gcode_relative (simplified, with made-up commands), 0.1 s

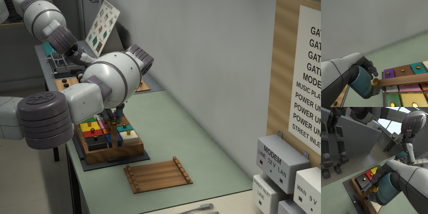R 676 -136 1024, 2 1 -100, -45 89 0, 28, tips 21 34 153, 34 82 155, 9 82 154. L 675 126 1023, -1 -2 -100, -93 -36 1, 29, tips 21 -34 153, 34 -83 154, 10 -83 154. Base. Camera 363 -1605 1708, 29 87 -40, 95 -32 -2

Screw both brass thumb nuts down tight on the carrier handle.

T1 G91 G1 X0.0 Y0.0 Z0.0 A0.0 B0.0 C11.0 S28.1
T2 G91 G1 X0.5 Y-0.1 Z-0.4 A0.0 B0.1 C10.8 S28.1
